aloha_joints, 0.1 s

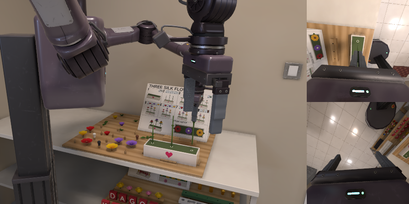R joints 27 138 -18 125 -76 43 111, 290 -439 457, 0 0 -100, 0 100 0, 110. L joints 100 20 -113 80 -72 12 -65, 540 101 232, 0 0 -100, -58 -81 0, 3. Torso joints 835. Base. Camera 75 -857 622, 26 92 -29, 96 -26 3
[1.741, 0.351, -1.973, 1.404, -1.260, 0.212, -1.137, 0.03, 0.475, 2.402, -0.317, 2.177, -1.334, 0.749, 1.932, 1.00, 0.835, 0.000, 0.000, 0.000]

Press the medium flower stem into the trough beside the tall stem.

[1.739, 0.350, -1.973, 1.402, -1.258, 0.211, -1.137, 0.00, 0.476, 2.402, -0.318, 2.177, -1.334, 0.748, 1.931, 1.00, 0.835, 0.000, 0.000, 0.000]
